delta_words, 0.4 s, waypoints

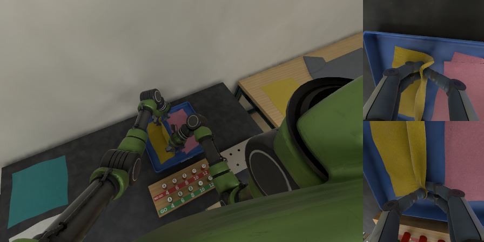R -40 834 308, -20 97 -10, 88 23 43, 0, tips 0 -4 141, 12 9 144, -12 8 144. L -122 834 478, -21 97 -10, 88 23 42, 0, tips 0 6 141, 12 -6 144, -12 -6 144. Base. Camera 861, 0 86 50, 100 0 0

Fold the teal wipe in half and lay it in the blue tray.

R right 13 up 2 away 6 tipaway 2 tipright 3 open 33t500479505i500516502m500517502 L right 13 up 2 away 7 tipaway 2 tipright 3 open 33t500519504i500482503m500481503 B500500500
